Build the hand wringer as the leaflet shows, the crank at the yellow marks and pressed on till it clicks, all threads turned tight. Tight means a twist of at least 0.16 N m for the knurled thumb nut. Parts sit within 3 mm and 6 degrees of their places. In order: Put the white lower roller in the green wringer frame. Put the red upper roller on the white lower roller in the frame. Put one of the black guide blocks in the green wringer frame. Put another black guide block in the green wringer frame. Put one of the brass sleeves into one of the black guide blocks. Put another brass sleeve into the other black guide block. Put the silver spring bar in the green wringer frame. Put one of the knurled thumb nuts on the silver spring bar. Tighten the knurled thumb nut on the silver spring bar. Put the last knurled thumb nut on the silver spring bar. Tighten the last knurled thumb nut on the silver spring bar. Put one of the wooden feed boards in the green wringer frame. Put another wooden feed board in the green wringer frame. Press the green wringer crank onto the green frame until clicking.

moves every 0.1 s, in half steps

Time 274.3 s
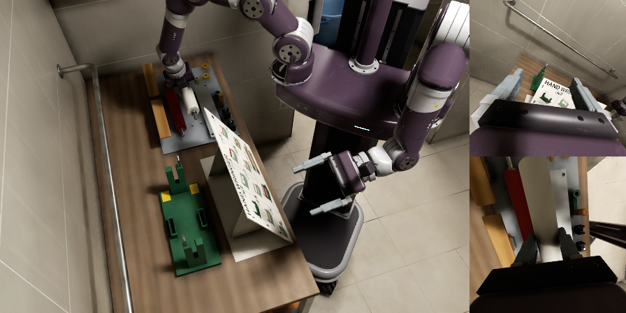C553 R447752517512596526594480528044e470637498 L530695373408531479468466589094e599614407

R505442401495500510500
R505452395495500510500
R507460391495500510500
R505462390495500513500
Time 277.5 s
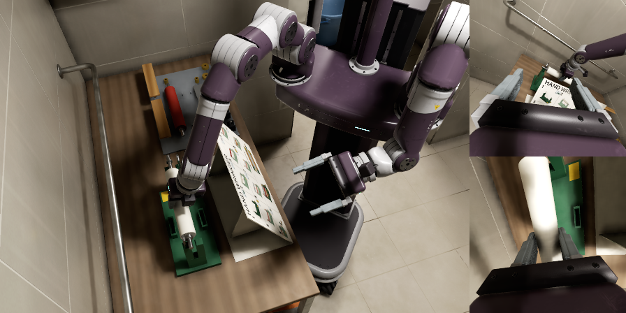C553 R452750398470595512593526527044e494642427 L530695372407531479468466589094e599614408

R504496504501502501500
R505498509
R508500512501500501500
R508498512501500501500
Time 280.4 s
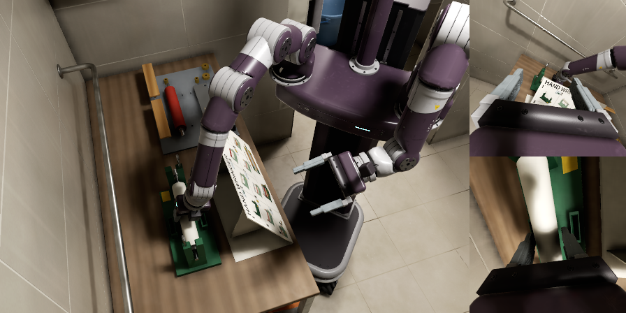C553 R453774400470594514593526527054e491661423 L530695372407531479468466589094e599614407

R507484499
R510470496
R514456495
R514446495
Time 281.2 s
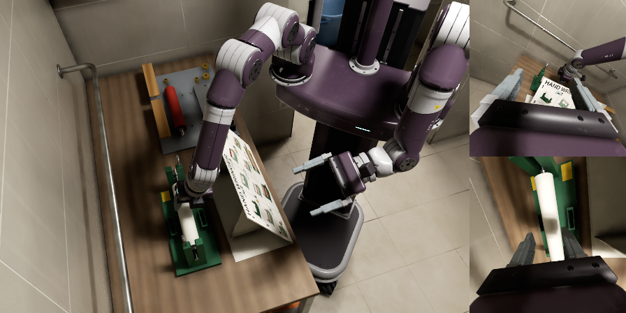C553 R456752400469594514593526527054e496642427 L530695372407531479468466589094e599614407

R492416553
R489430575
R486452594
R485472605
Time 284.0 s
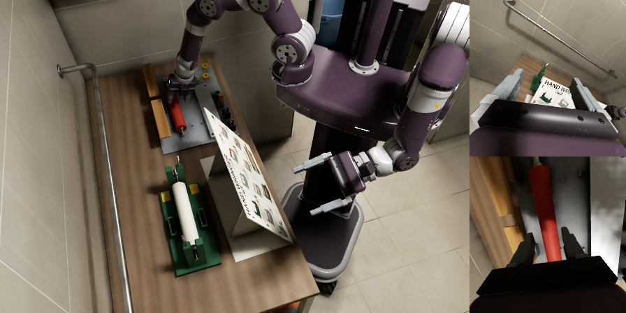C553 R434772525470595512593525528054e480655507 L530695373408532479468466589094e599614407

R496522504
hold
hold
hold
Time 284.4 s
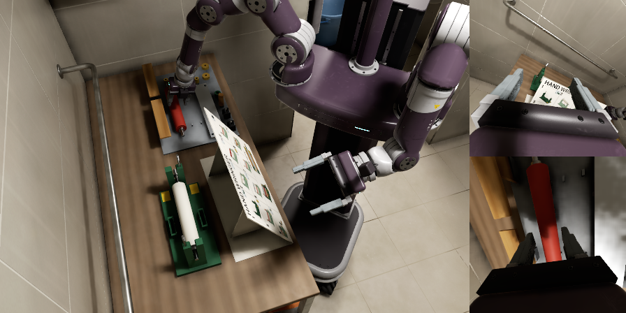C553 R433775525470594513592526528054e479658507 L530695373407531479468466589094e599614407

R499510501
R494522505
R490534507
R488540508
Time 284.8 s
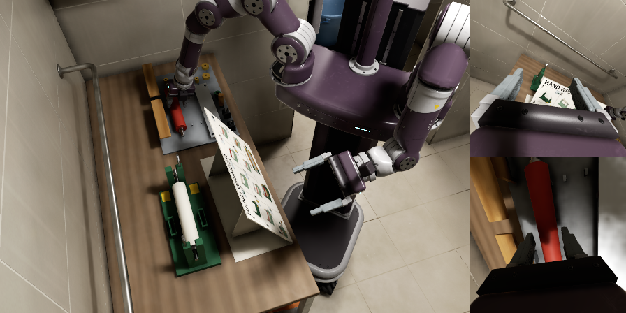C553 R432780526470595512592526528054e478663508 L530695373407531479468466589094e599614407

R491536505
R493526504
R496514501
hold
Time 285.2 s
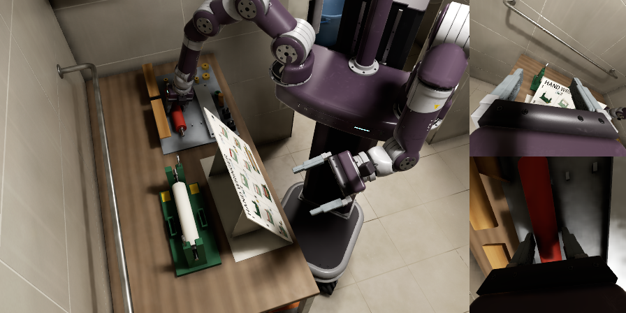C553 R430786527470595512592526528054e476669508 L530695373407531479468466589094e599614407

hold
hold
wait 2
R503498500500500500478
hold
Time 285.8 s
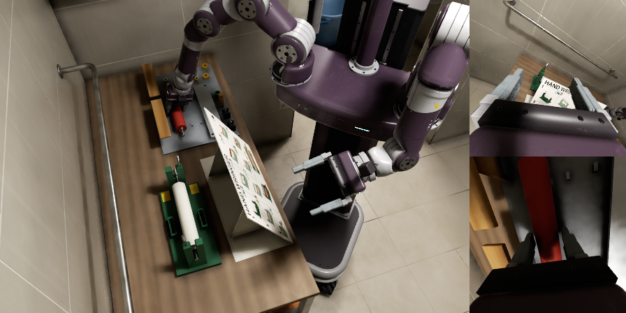C553 R430786527470594513592526528049e476669508 L530695373407531479468466589094e599614407

hold
hold
R503490500
R503476500
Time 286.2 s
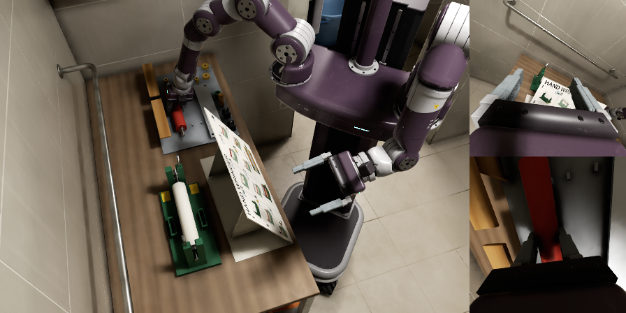C553 R430786527470595512593526528044e476669508 L530695373408532479468466589094e599614407

R501450499
R502426496
R499408490
R497406481500500500500
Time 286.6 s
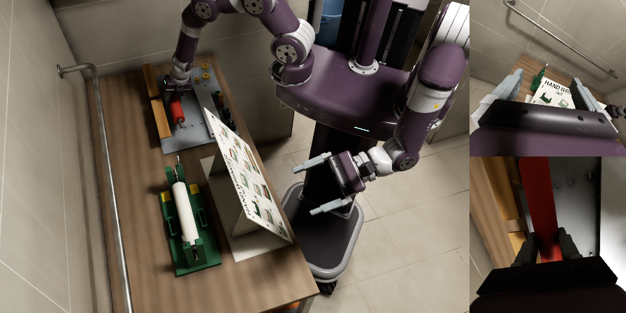C553 R430770525470594513593526528044e476656508 L530695373407531479468466589094e599614407

R492410467499500499500
R488412448497498497500
R482418430497498497500
R477434410496498496500
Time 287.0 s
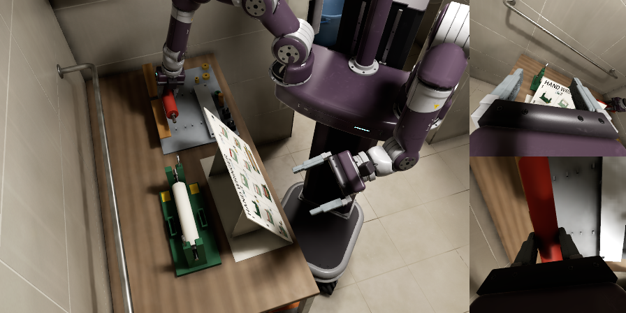C553 R427754514472595511593524528044e473638502 L530695373407531479468466589094e599614407

R478454396496498496500
R478468390494498497500
R480472389496498498500
R487474385497498497500
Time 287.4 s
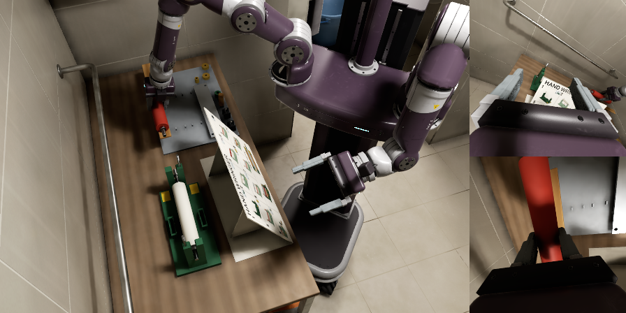C553 R422748491475596509594522528044e467630488 L530695372408532479468466589094e599614407

R493472385497498497500
R500472384497498497500
R507472386
R513472386499498499500
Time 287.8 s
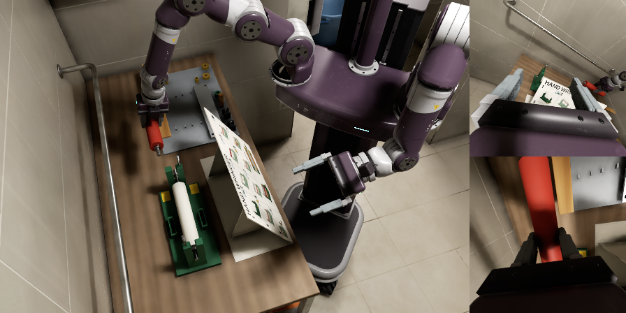C553 R422743467477597508594520528044e469627472 L530695372408532479468466589094e599614407

R521470386
R527470387500498500500
R531468388
R535466390501500501500
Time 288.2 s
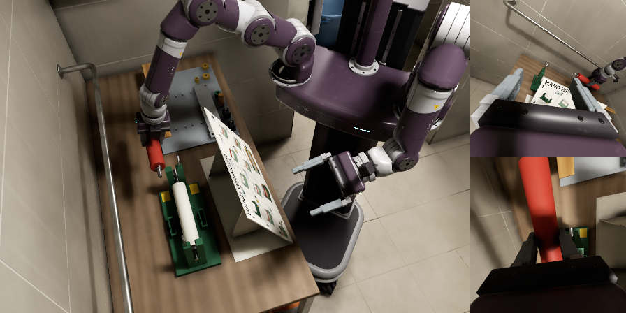C553 R428738444478597509594519528044e475625458 L530695372408532479468466589094e599614407

R542466394
R547468398501500504500
R552466399500500506500
R559466401500500506500
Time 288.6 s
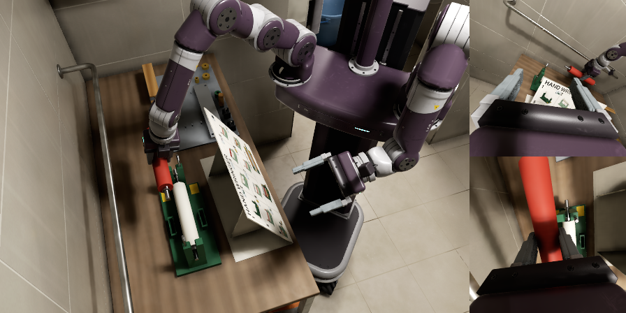C553 R436733425476596511594520528044e484623446 L530695372408532479468466589094e599614407

R560472405500500506500
R560482411501502507500
R553500425
R544518438498500504500
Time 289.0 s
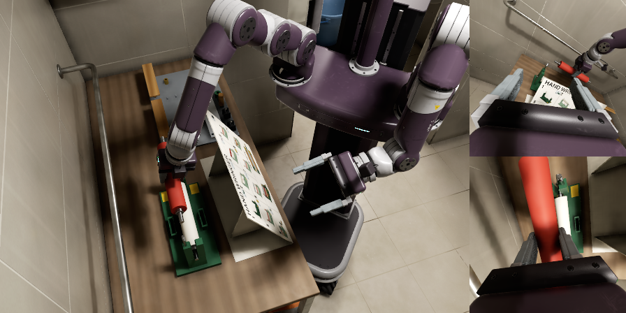C553 R449731406472595513593524527044e493623435 L530695372408532479468466589094e599614407

R532532455500500503500
R524542470500500503500
R518550481
R512554489
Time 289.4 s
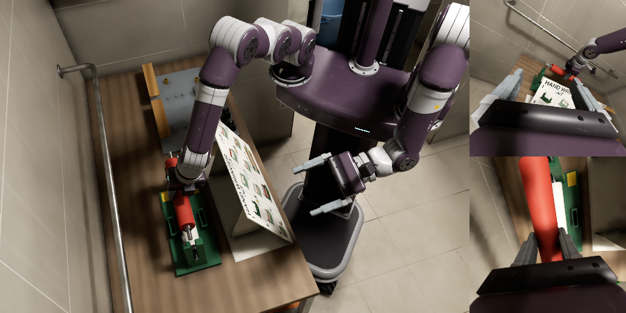C553 R453742400470595513593525527044e494631428 L530695372408532479468466589094e599614407

R509550495
R506540497
R504526502
R503508500
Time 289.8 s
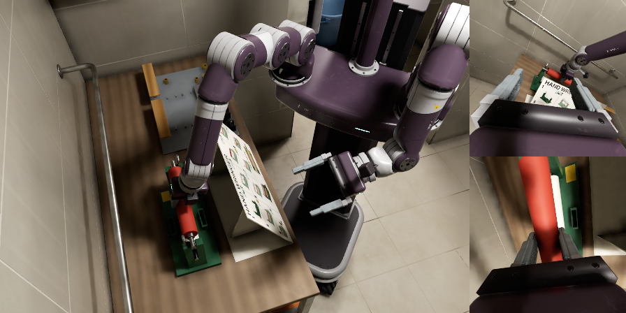C553 R453750399470595513593526527044e492638424 L530695372408532479468466589094e599614407

hold
hold
hold
hold
R500494506501498501500
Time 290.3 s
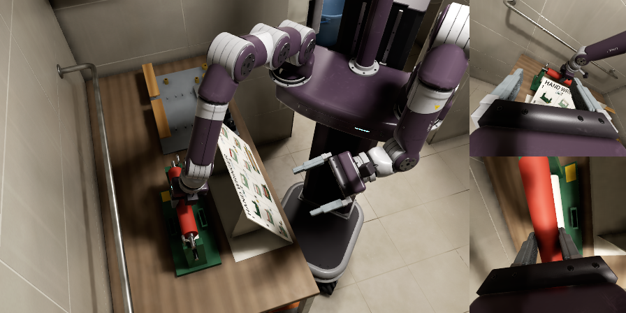C553 R453750399470595513593526527044e492638424 L530695372407531479468466589094e599614407

R500496508
R501498507
R503502503
R503506500
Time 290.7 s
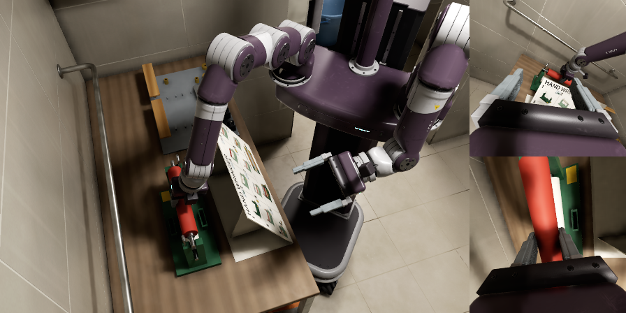C553 R453751400470594513593526528044e492638424 L530695372407531479468466589094e599614407

R503512500
R503522500
R503532503
R504534502
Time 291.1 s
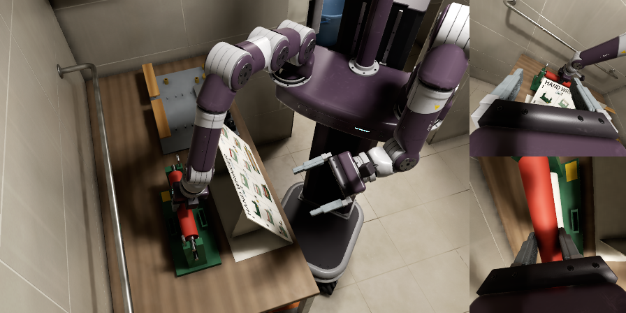C553 R453758400470594513593526528044e491643422 L530695372408532479468466589094e599614407

R504532502
R503518500
hold
hold
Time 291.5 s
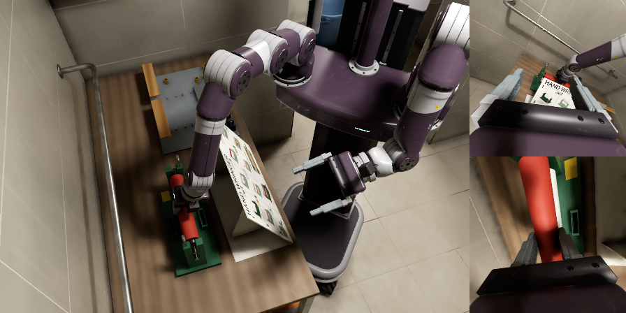C553 R453762400469594513592526528044e490647421 L530695372407531479468466589094e599614407

R503498503500500500500
R503500503500500500510
hold
hold
hold
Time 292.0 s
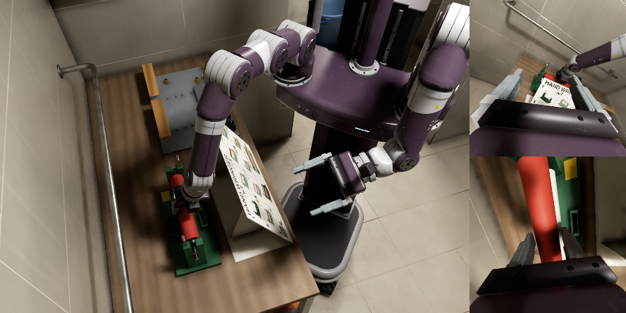C553 R453762400470594513593526528054e490647421 L530695372407531479468466589094e599614407

hold
hold
R506484497
R510470496
R514456495
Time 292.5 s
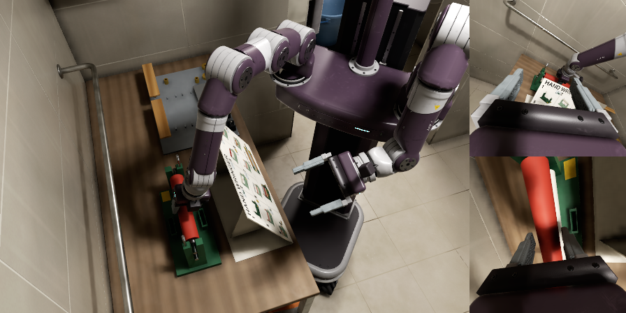C553 R454759399469594513593526528054e491645421 L530695372407531479468466589094e599614407

R516446497
R511430498
R508420500
R504428502
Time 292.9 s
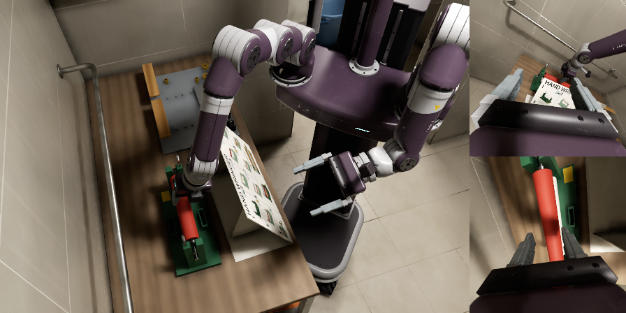C553 R456744399469594513592526528054e495634425 L530695372407531479468466589094e599614407

R501448501
R501472501
hold
hold
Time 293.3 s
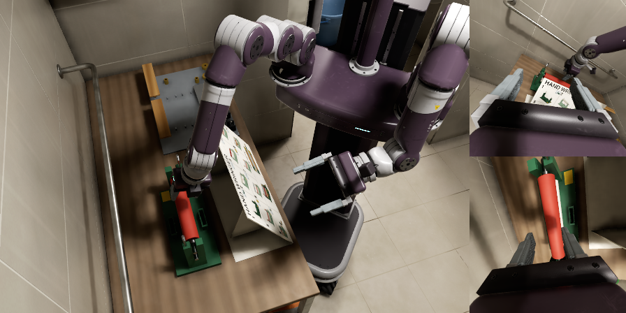C553 R456739399470594513593526528054e497630427 L530695372407531479468466589094e599614407

hold
hold
R501508501e500514500 L503508503e500510500
R501526501e500530500 L501526501e499528499
R501540501e500544500 L501540501e500544500
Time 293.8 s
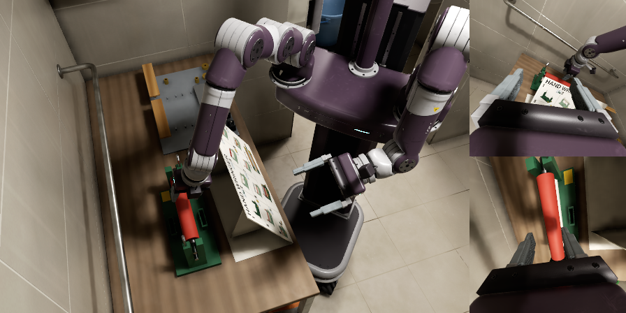C553 R456742399470594513593526528054e497633427 L530698372408532479468466589094e598616407

R501544501e500548500 L501546501e500548500
R501540501e501546501 L501542501e500544500
R503530503e500532500 L501528501e500532500
Re499514499
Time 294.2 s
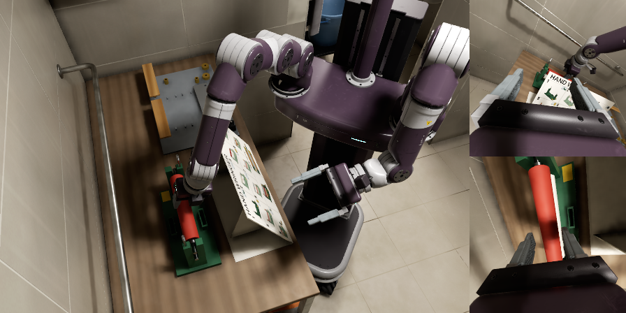C553 R456750399470594513593526528054e497641427 L530706372407531479468466589094e599625407

R501500501 L503500503
hold
L501500501
hold
E497500
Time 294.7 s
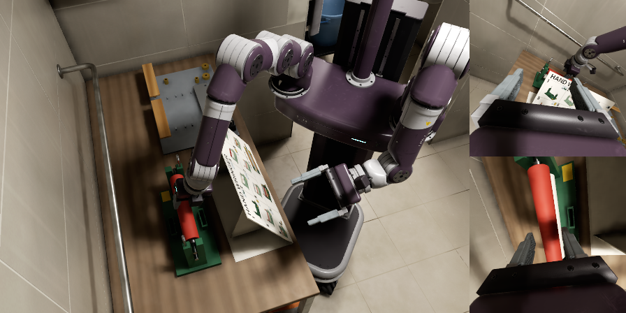C553 R456751399470594513593526528054e497641427 L530707372407531479468466589094e599625407

E480501
E451502
E416504
E388505
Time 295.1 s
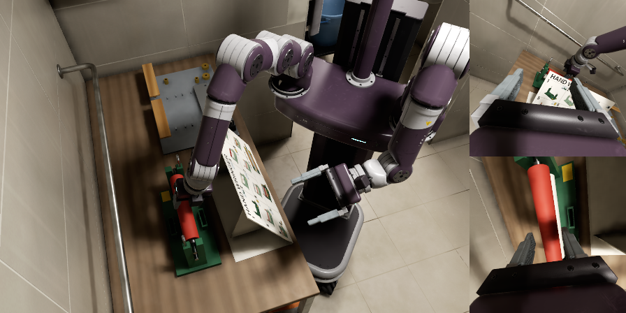C553 R456751399470594513593526528054e497641427 L530707372407531479468466589094e599625407

E372505
E373505
E391504
E423503
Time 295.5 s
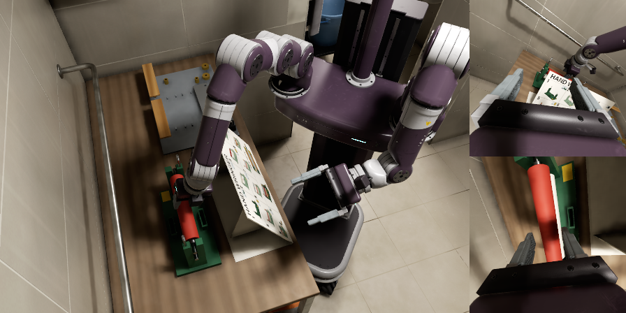C553 R456751399470594513593526528054e497641427 L530707372407531479468466589094e599625407

hold
hold
hold
hold
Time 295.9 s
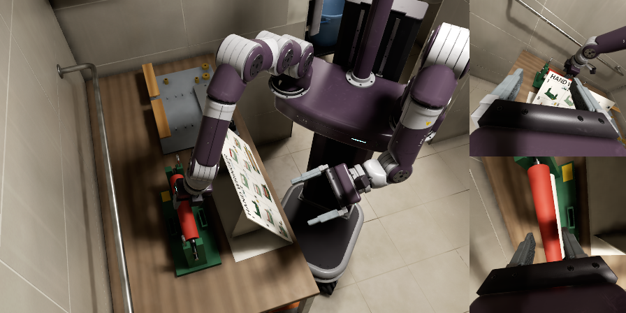C553 R456751399470594513593526528054e497641427 L530707372407531479468466589094e599625407

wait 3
R502482502
R500462504
R498438510500498502500
R496424520502494502500
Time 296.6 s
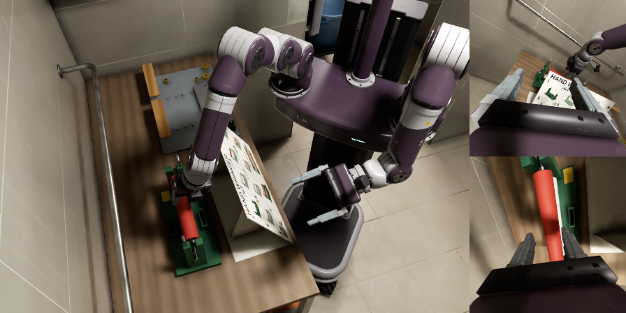C553 R456744399469594513592526528054e498637430 L530707372407531479468466589094e599625407

R492422532504492502500
R488432542504488500500
R482448558506484500500
R476464574508480502500
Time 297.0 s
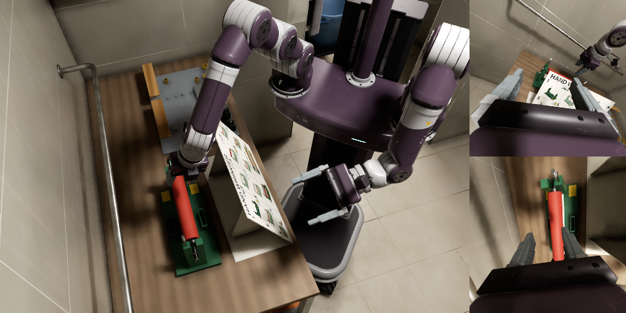C553 R454730408468594512589526537054e501626440 L530707372407531479468466589094e599625407

R472484590508476502500
R470502600508472502500
R470516606510470504500
R470522606510470504500
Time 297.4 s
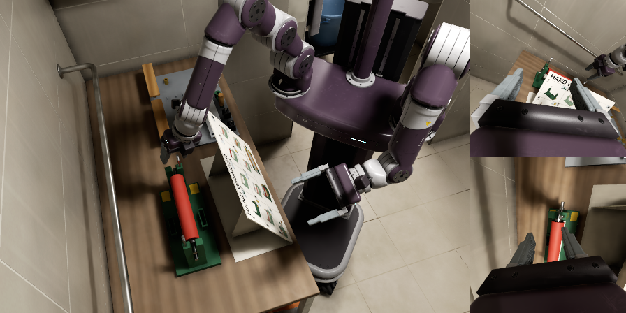C553 R447730428464593510580525555054e498621450 L530707372407531479468466589094e599625407

R470524606508470502500
R470526604508470502500
R472526606510470502500
R474526606510470502500
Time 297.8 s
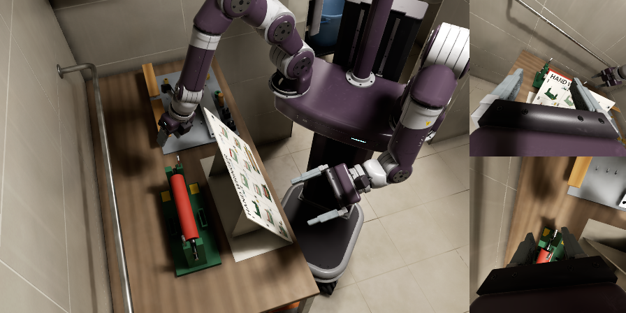C553 R439735449460592507565522573054e492622461 L530707372407531479468466589094e599625407

R472524606510470504500
R472524606508470504500
R476526606508470504500
R484526606510470504500
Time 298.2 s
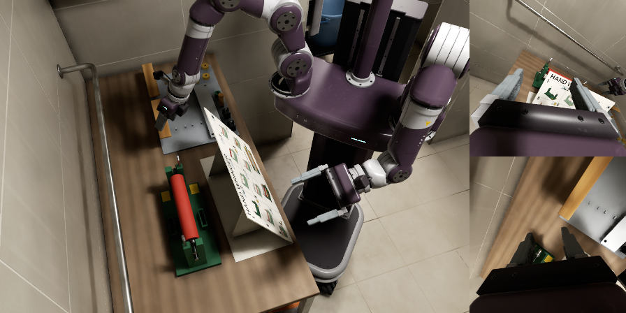C553 R432741471457590502546520587054e490628476 L530707372407531479468466589094e599625407

R506526598510468504500
R530526582510468504500
R542520554508476504500e564542526
R540512528506484502500
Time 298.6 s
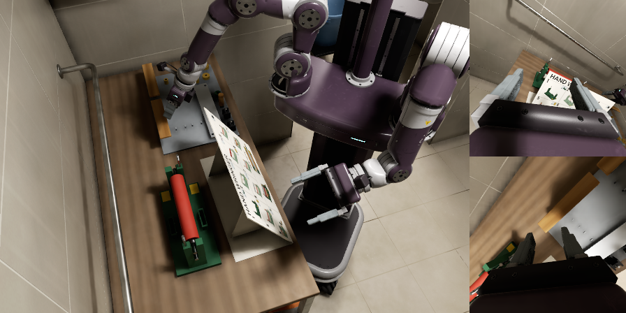C553 R436747487455589498526515595054e503639485 L530707373407531479468466589094e599626407

R534510514504488502500e520504506
R528510510504490502500e514498506
R530508512504490502500e508496508
R534508514504488502500e510496508
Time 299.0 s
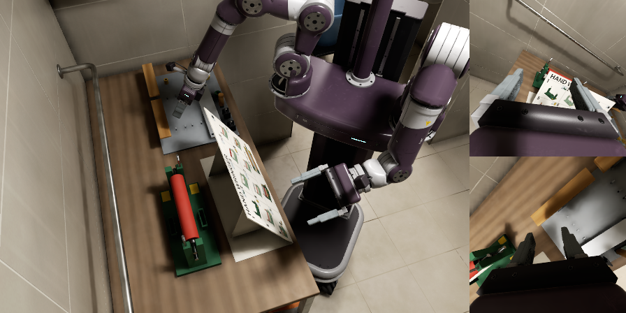C553 R443749490455589497518512598054e507639487 L530707372407531479468466589094e598625407

R552512520504484504500e510494514
R572516524506478504500e502484522 Le502502504
R586520526508474504500e502486530 Le502502506
R596524530510472504500
